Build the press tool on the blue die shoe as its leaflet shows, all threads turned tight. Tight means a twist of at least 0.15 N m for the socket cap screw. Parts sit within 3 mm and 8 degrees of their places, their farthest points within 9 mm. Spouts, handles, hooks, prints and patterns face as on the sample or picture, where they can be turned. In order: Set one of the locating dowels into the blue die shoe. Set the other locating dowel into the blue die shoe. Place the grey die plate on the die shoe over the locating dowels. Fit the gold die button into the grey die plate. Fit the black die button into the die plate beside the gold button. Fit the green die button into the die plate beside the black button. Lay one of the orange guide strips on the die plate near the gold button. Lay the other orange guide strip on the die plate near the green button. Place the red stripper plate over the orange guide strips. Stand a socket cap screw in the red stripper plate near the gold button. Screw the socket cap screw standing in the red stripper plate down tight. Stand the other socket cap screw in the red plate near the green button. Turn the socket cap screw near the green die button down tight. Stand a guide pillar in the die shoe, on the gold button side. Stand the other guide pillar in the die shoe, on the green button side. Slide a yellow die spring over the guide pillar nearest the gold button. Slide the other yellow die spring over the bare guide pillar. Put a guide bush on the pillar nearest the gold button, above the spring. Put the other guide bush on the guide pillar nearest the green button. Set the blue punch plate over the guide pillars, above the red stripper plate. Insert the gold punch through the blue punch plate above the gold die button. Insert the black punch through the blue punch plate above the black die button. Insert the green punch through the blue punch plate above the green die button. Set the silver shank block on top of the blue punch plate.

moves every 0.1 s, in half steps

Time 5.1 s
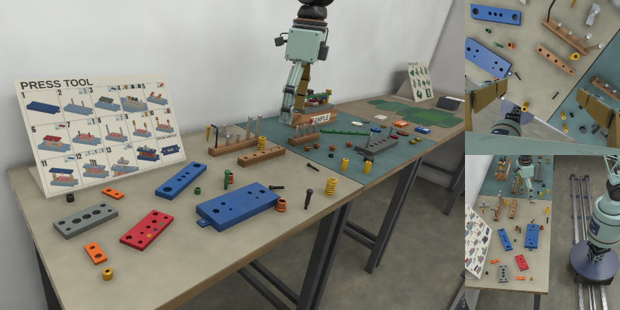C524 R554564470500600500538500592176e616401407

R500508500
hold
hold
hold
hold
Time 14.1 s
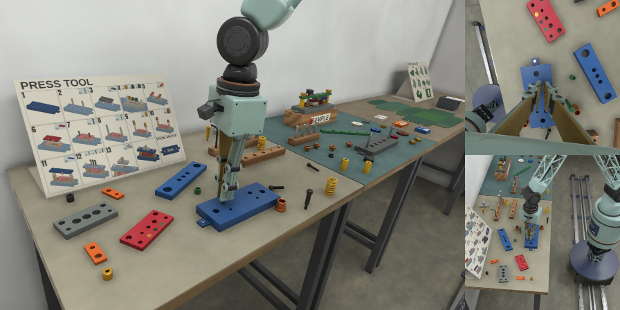C524 R509595408499600501455499589009e577417385

R502502500
hold
hold
R502502500500500500515
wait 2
R500500500
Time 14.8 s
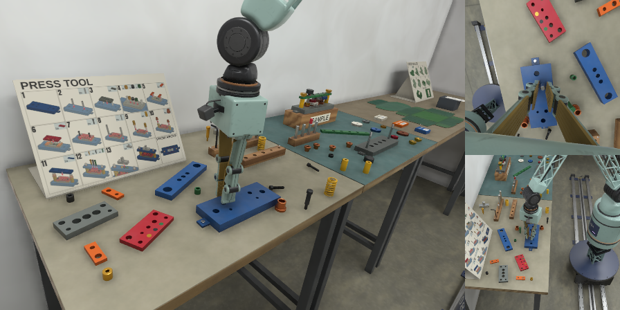C524 R509596408499600501455499589025e577417385

hold
hold
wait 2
R500484500
R500466502
R501450504
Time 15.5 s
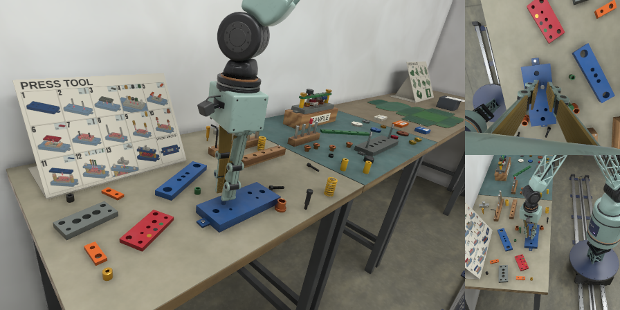C524 R509592408499600501455499589024e580415384

R502448514500502500500
R505454550500508498500
R508464588500514498503
R510482616498518498500
R513490623500518500500
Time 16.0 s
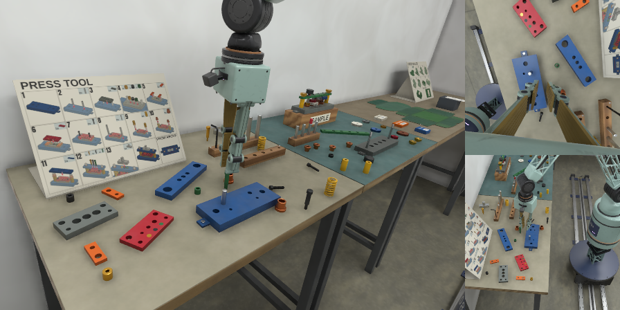C524 R510581424499600500463500593025e586413390

R513496627502518500500
R513500625502518500500
R513500625502520500500
R513502625504520499500
R513500625504520499500
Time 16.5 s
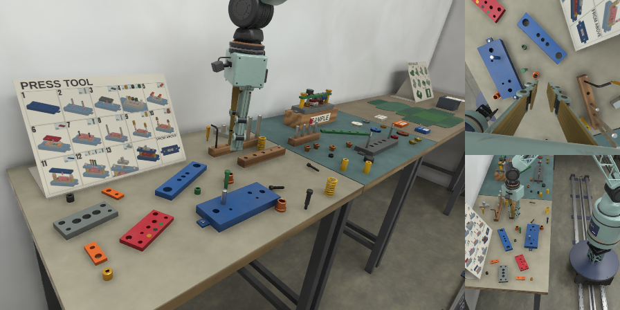C524 R513581453499600498477501597027e588418408

R513500625504520499500
R513502627504520499500
R511502626504518499500
R513506625504518499500
R513510623504518499500
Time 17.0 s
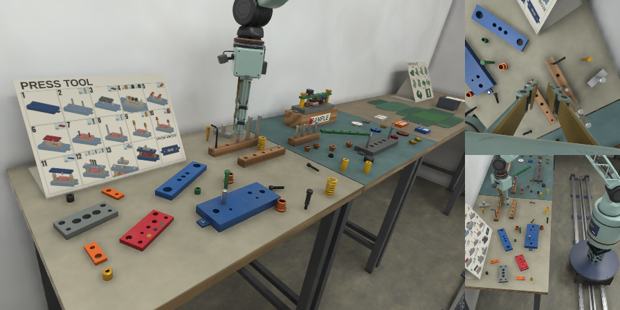C524 R516580485500600498494502600027e588427426

R511518608504516499500
R507526584504514499500
R505528548
R502526518
R500516500506500501500
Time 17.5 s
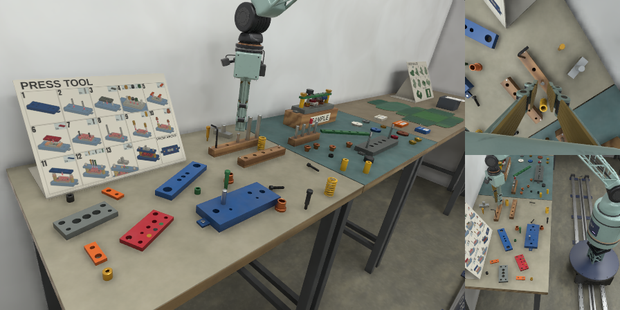C524 R519586506500600498506502600028e587436438

hold
hold
hold
R500520500
R498536498
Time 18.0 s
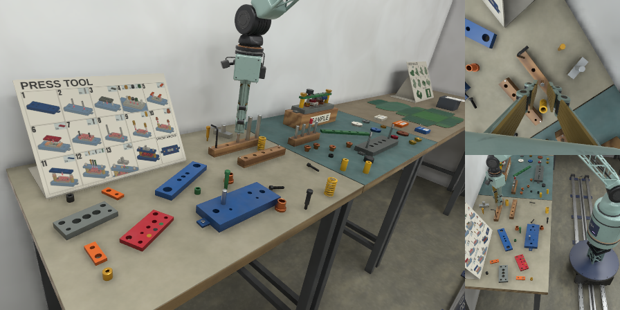C524 R519588506500600500506500600028e586435437

R498544500
R500532498
R500516500
hold
hold
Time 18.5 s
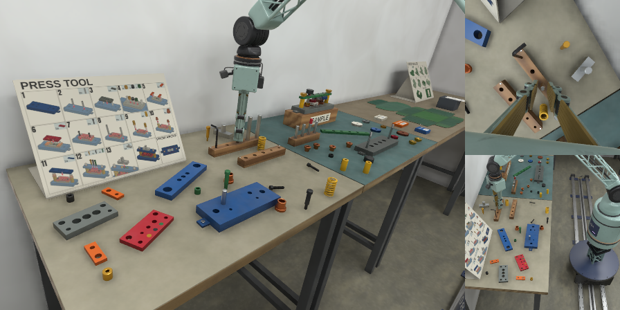C524 R518595506500600500506500600027e584439439

R500500500500500500472
hold
hold
hold
hold
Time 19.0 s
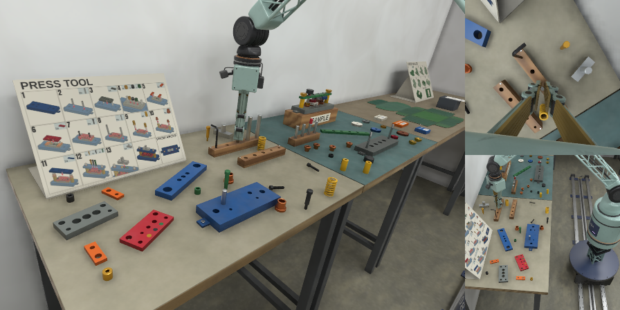C524 R518595506500600500506500600010e584439439

hold
hold
hold
hold
hold
R500484500
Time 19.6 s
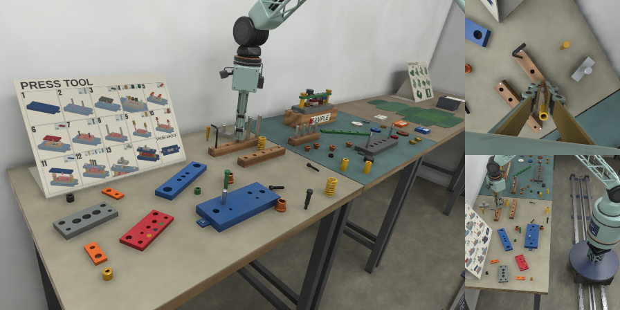C524 R518595506500600500506500600009e584439439

R500468500
R502450498
R501446490
R504452455498496498500
R507466416500492498500
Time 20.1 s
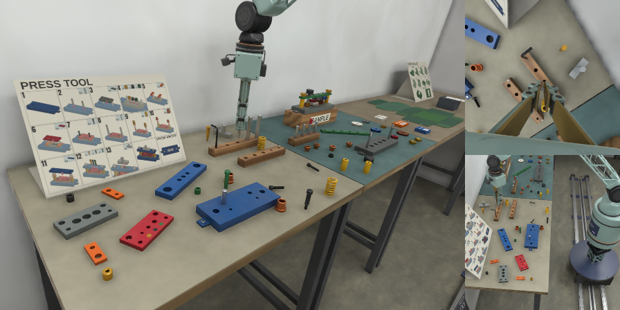C524 R519584502500600500505500600009e588432434

R509482390500490500500
R510490380500490500500
R510500380496488499500
R511502377495488497500
R510502380495488497500
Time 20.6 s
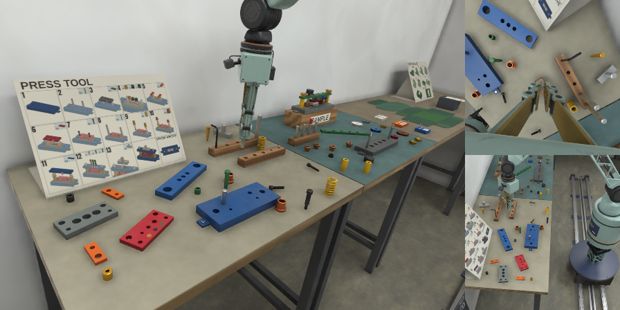C524 R521582472500600502495498600009e591419415

R509504378496488499500
R511506377496490499500
R511506377496490499500
R510508380496488499500
R510512382494488499500
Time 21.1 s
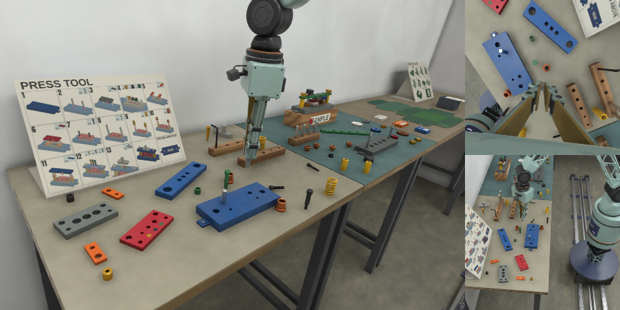C524 R524583444500600502486498599009e593411398

R508522398494490499500
R507528420
R504530455496496499500
R500524484
R500514498496500501500
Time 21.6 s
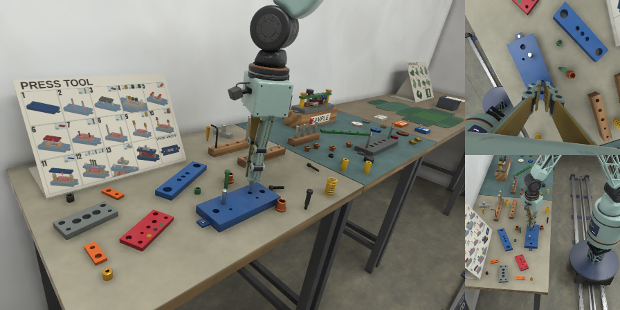C524 R526589423500600501479499598009e590411391

R500506502
hold
hold
hold
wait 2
R500502498
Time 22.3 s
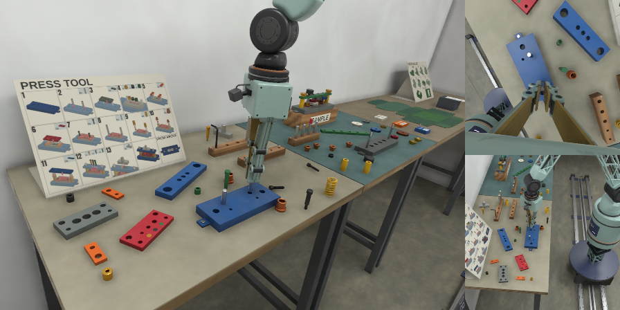C524 R526590424500600500480500598009e590411392

R500504498
R500508500498500500500
R500512500
R498518500
R500524500
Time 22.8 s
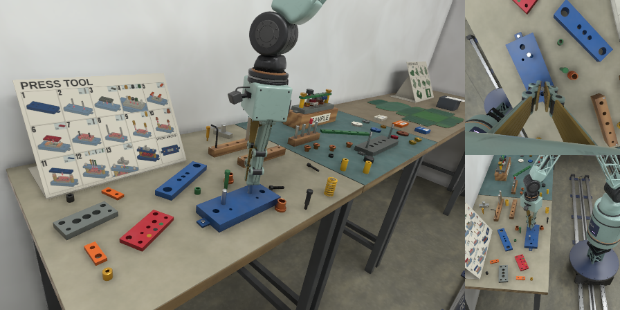C524 R526592423500600499480501598009e588412393

R500530500
R500534500
R500540500
R500546500
R500546500
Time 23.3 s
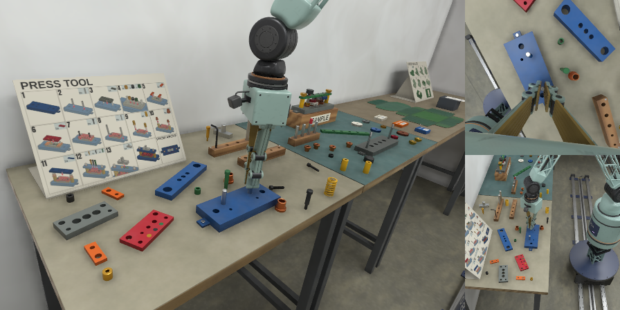C524 R525595424500600499480501598009e586414394

R500542500
R500538500
R500536500
R500520500
R500504500
R500500500
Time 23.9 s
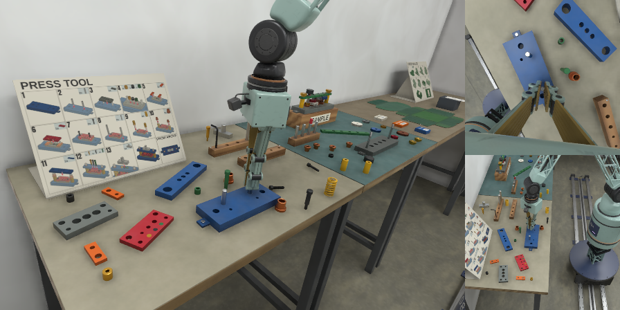C524 R525595424499600499480501598009e586414394

hold
hold
R500500500500500498515
hold
hold
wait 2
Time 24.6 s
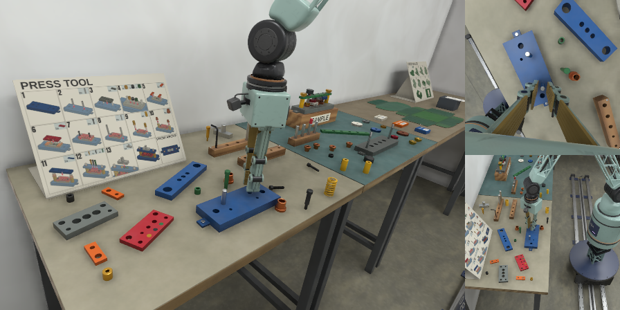C524 R525595424500600499480501598024e586414394

hold
hold
hold
R500484500
R500464498
R495448497500498500500
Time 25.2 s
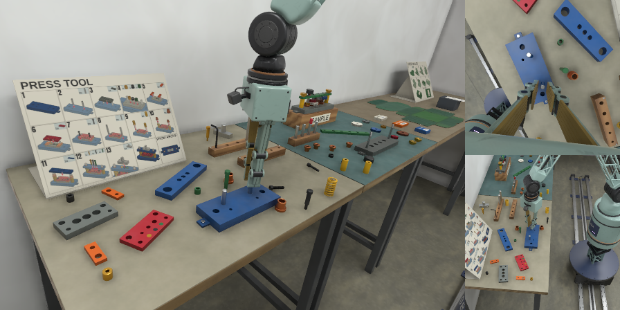C524 R525590423500600499480501598024e588412393

R481448493500496500540
R444462477500488500540
R410478460500480500540
R386500451500476498540
R382508448500476500528
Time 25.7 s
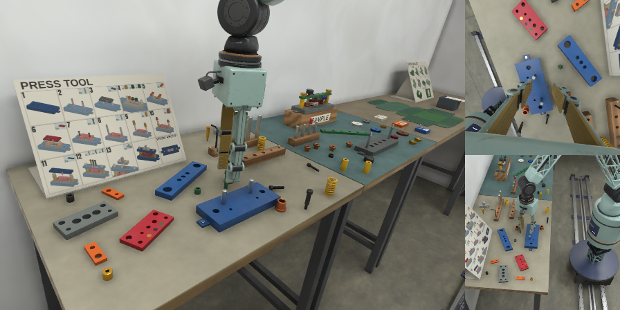C524 R506583415501600500466501594065e584413387

R380514448500476502500
R380516448501474504500
R378516448499474504500
R380516446499474504500
R380516448499474504500
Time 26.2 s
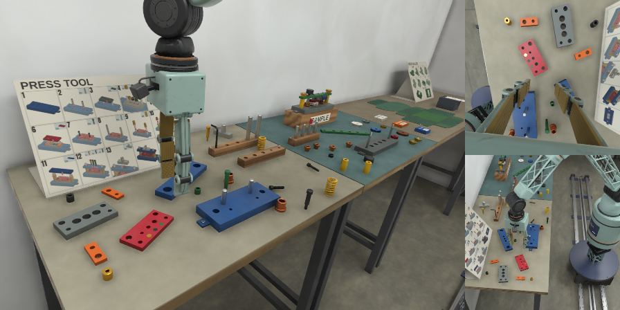C524 R475587402502600500446501584072e565426380

R380518448499476504500
R380518448499476504500
R380518448499474506500
R380520448499474506500
R384526449499476506500
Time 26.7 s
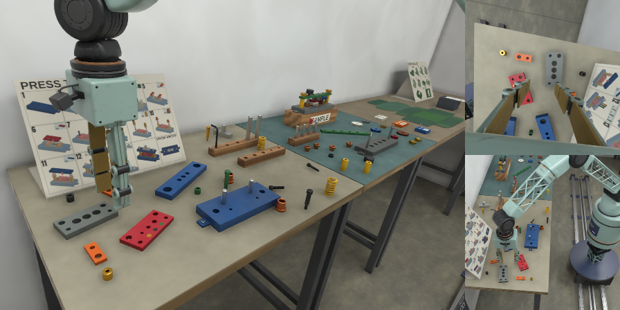C524 R445590388502600500428502570072e546444373

R397534456501478504500
R418538465501482506500
R453538480499490506500
R481530493
R496518501
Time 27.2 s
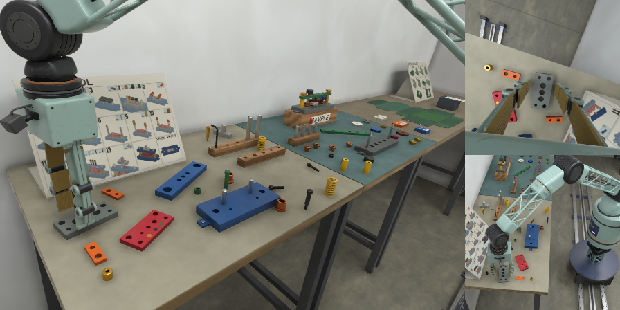C524 R431598382502600500421501562072e534459369

hold
hold
hold
R498512500
R498522500
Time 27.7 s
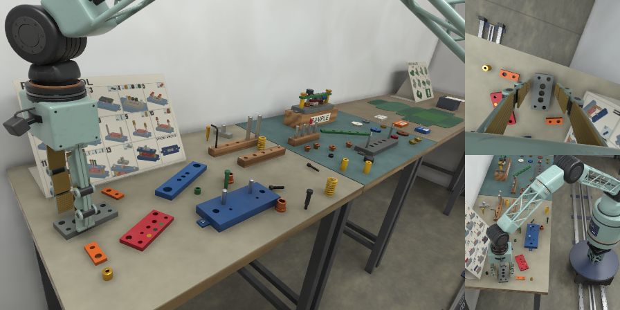C524 R431600382500600500421500562072e534459370

R498526500
R500520500
R500510500
R500504500
hold
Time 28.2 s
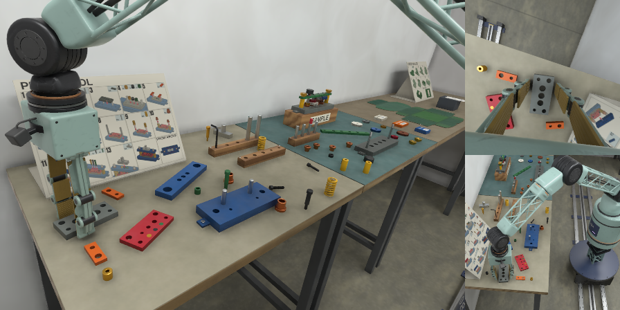C524 R431604382500600500421500562072e532461370

R500500500500500500473
hold
hold
hold
hold
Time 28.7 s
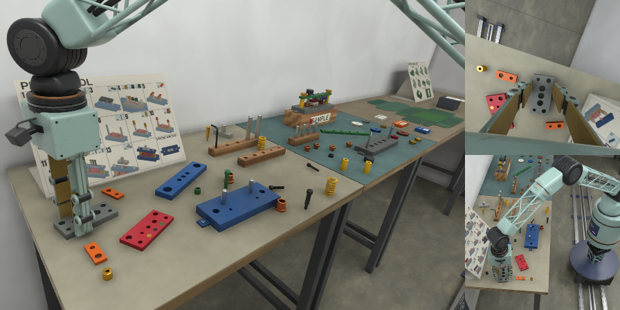C524 R431604382500600500421500562055e532461370

hold
hold
hold
hold
hold
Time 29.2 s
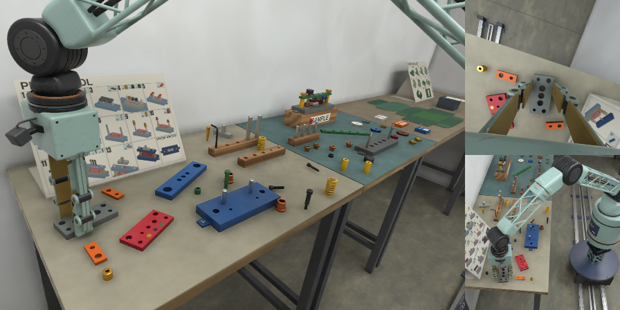C524 R431604382500600500421500562055e532461370

R502482502
R513462504
R547444516500502500500
R584438527500506500500
R610446535500508500500
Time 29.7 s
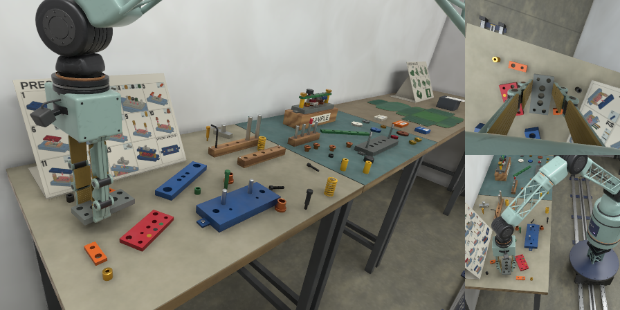C524 R442594386498600500423498564055e541449371

R620454538501508496500
R622468538501506492500
R623470540501506492500
R623470540501508492500
R623470540501508492500
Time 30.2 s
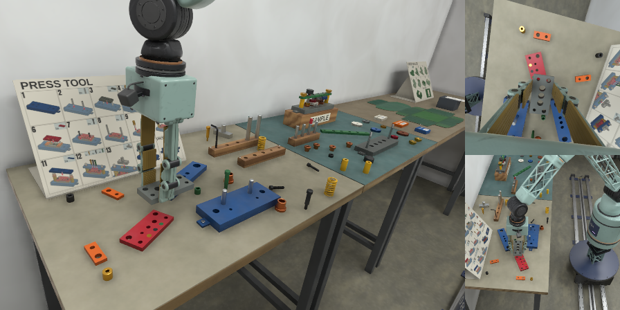C524 R474587396498600500428498569055e562427376

R623470540501508494500
R623472540501508494500
R625474539499508494500
R620484538499506492500
R608500534501506492500
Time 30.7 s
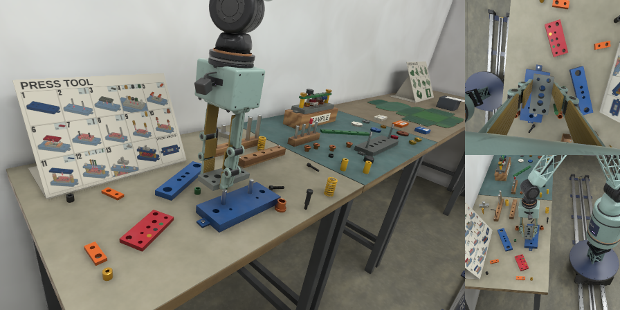C524 R503582405497600499432499573055e583412381

R584516527
R549524516501502494500
R517522506
R500514502
hold
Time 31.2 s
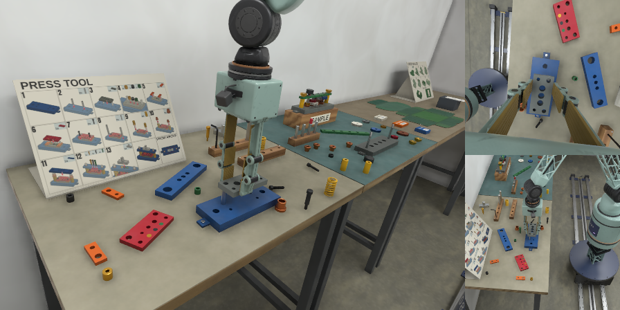C524 R514587409500600499433501575055e585412384

R498496500502500500500
hold
R500496500
hold
hold
R500498500502500498500
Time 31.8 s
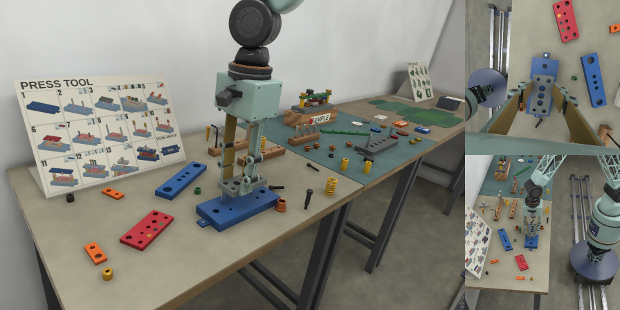C524 R514587409500600499433501575055e585412384

R500500500
R500504500
R500508500
R500516500
R502524500
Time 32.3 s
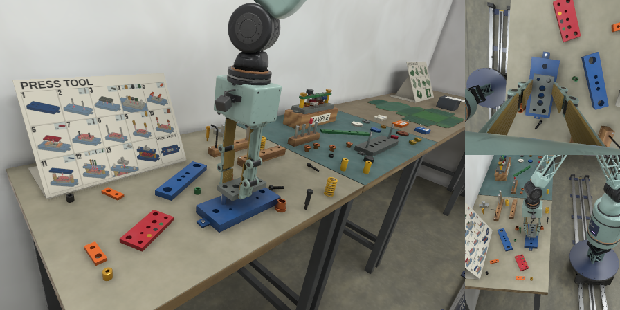C524 R514589409500600500433500575055e584413384

R502532500
R502534500
R502530500
R500524500502502498500
R500522500
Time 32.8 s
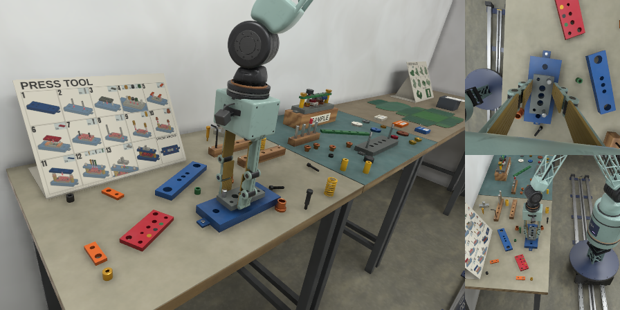C524 R514597409500600500434500575055e579416386

R500522500
R500522500
R500524500
R500530500
R502534500
R502536500
R502532500
R502518500
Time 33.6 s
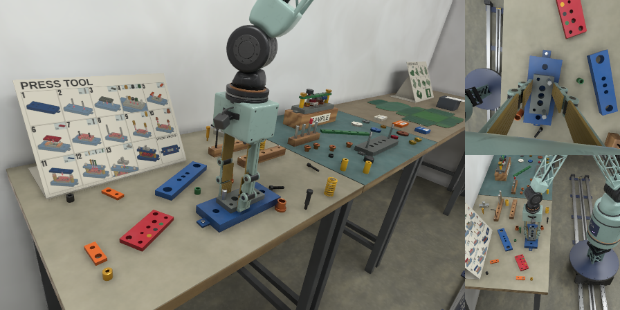C524 R514598409500600500434500575055e578417386

R502502500
R502498500
hold
hold
R500502500500500498513
hold
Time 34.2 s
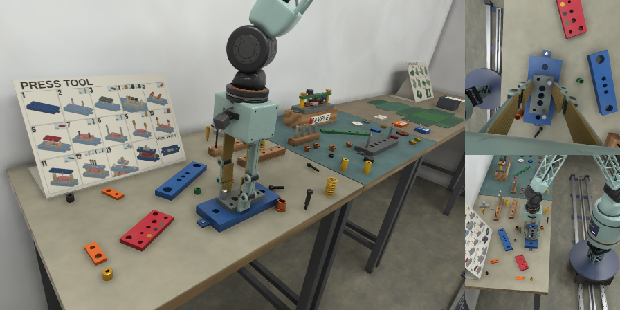C524 R514598409500600500434500575055e578417386

hold
hold
hold
hold
R500482500
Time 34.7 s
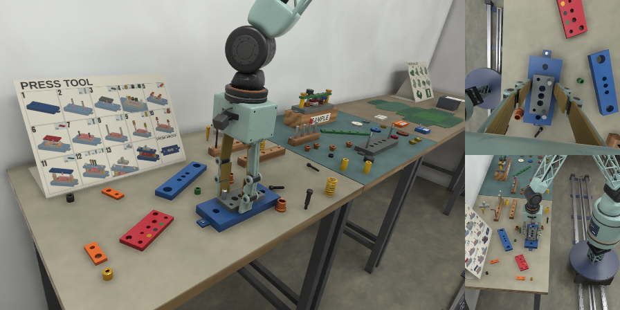C524 R514599409501600500434500575068e577417386

R500466500
R502450500
R497450496500498500500
R485450482500492500500
R465454464500482500465
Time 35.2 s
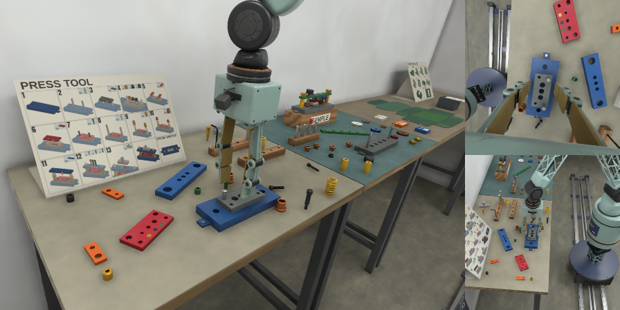C524 R513587408500600500432500573068e585412383

R439474440500468498500
R422494418498458498500
R411510407498452500500
R411516407498452502500
R410516405498452502500
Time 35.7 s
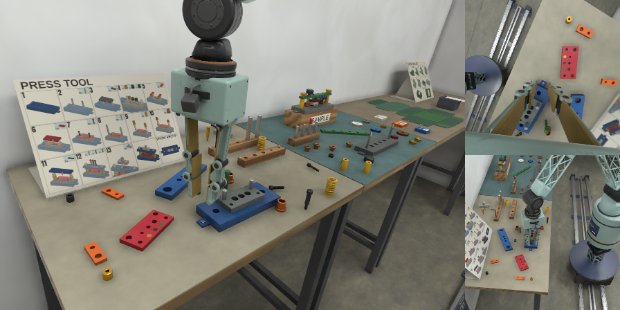C524 R494585388502600501411501545034e575416371

R410520405498452502500
R413518407496452503500
R411520407497452505500
R411524407497452505500
R415528409497454505500
